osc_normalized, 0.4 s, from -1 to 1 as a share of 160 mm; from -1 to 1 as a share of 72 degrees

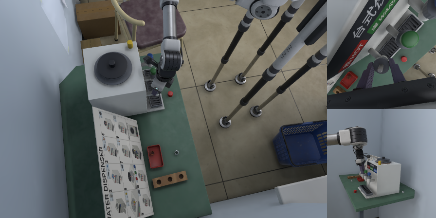R 717 135 171, 19 -5 -98, -67 -74 -10, 37. Base. Camera 868 558 1121, -15 -32 -94, -95 30 5

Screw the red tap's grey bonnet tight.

[-0.002, -0.002, -0.003, 0.140, -0.016, -0.645, 0.57, 0.000, 0.000, 0.000]
